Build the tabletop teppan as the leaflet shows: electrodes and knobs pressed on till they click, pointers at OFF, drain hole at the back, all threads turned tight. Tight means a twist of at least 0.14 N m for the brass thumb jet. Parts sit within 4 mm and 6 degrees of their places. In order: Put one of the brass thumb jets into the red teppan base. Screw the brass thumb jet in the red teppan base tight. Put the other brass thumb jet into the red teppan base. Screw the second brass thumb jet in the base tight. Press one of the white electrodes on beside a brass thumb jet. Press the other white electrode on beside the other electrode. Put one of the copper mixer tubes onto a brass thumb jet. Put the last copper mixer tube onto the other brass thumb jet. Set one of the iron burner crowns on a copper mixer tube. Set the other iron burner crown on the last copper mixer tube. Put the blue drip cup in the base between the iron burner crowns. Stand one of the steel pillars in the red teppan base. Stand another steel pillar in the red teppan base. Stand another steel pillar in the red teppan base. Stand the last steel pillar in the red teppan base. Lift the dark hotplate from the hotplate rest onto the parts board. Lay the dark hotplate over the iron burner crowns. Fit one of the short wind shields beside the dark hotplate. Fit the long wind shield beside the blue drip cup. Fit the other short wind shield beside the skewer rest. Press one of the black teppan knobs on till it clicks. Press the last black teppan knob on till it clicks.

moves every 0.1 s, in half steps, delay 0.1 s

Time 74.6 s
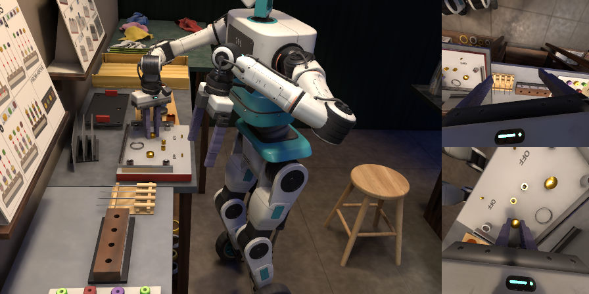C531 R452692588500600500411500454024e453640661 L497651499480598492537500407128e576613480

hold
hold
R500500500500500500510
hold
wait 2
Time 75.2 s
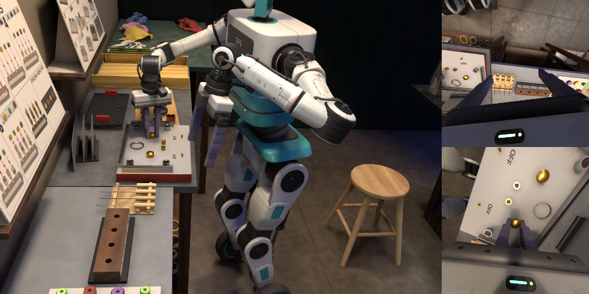C531 R452692588500600500409500458024e453640661 L497651499480598492537500407128e576613480

hold
R500500500
R500500500500492500500
R500500500500452500500e494484505
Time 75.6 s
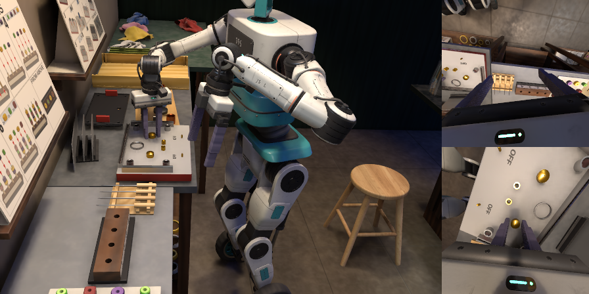C531 R452692588500600500410500457034e453640661 L497651499480598492537500407128e576613480

R500500500500410500500
R500500500500394500500
R500500500500390500500
R500500500500390500500
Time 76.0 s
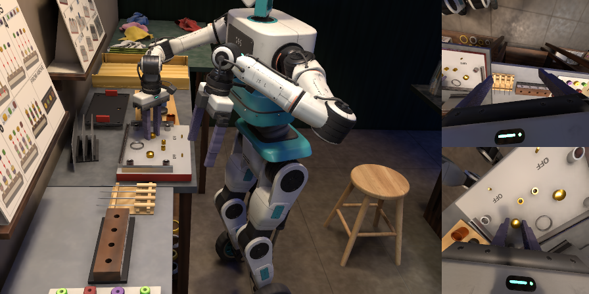C531 R452692588500600500456500410034e451636662 L497651499480598492537500407128e576612480

R500500500500390500500e491476505
R500500500500390500500
R500500500500390500500
R500500500500390500500
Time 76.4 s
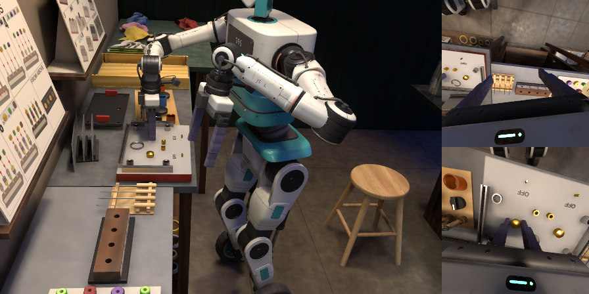C531 R452692588500600500538500407034e449631663 L497651499480598492537500407128e576613480

R500500500500390500500
R502500499500388500500
R500500500498388501500e494478502
R500500500498390501500
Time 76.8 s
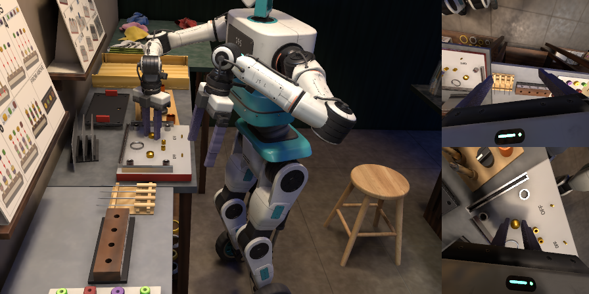C531 R452692588500600500595500468034e448628663 L497651499480598492537500407128e576613480

R500500500501390502500
R500500500501390502500
R500500500500390500500 L500500500
R500500500500390500500
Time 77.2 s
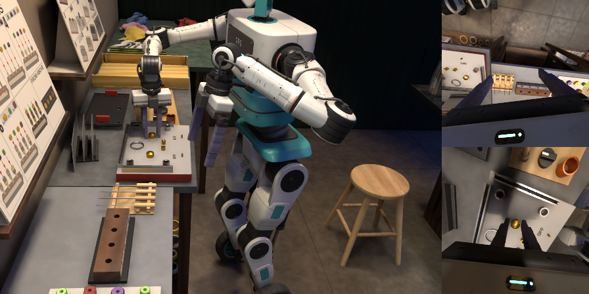C531 R452692588500600500587500550034e448625663 L497651499480598492537500407128e576613480

R500500500500390500500
R500500500498390501500e497486500
R500500500498390501500
R500500500500390500500
